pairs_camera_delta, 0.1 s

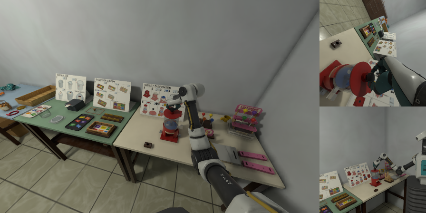R 85 16 704, 7 50 87, -98 -14 16, 12, tips 12 28 124, 16 67 125, 7 44 66, -9 40 58, -21 40 53. Base. Camera 681, 0 -81 -59

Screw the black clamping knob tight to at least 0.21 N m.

position x=+0 y=+1 z=+1 rotation rx=-0.1 ry=+1.1 rz=+0.2 grip=-12 thumb thumb_x=+11 thumb_y=+37 thumb_z=-18 index index_x=+6 index_y=-36 index_z=-17 middle middle_x=+0 middle_y=+0 middle_z=-2 ring ring_x=-1 ring_y=+1 ring_z=-1 little little_x=+0 little_y=+1 little_z=-1
